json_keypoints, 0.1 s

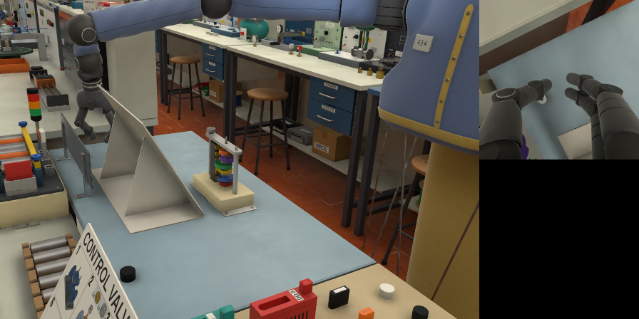R 877 -692 64, -11 -23 -97, -88 48 -1, 24, tips 0 -25 175, 15 22 177, -15 22 177. Base. Camera 1208 801 567, -47 -80 -37, -87 49 3
{"arm": {"points": [890.6, -664.1, 179.8, 896.3, -702.3, 64.1, 857.7, -681.3, 63.6], "thumb": [0.0, -24.6, 174.7], "index": [15.2, 21.9, 176.8], "middle": [-15.2, 21.9, 176.7]}, "base": [0.0, 0.0, 0.000]}

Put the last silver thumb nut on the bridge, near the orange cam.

{"arm": {"points": [903.2, -670.6, 179.9, 905.9, -706.7, 62.6, 868.5, -670.4, 62.1], "thumb": [0.0, -27.7, 176.4], "index": [15.2, 26.4, 178.1], "middle": [-15.2, 26.7, 178.0]}, "base": [0.0, 0.1, 0.000]}
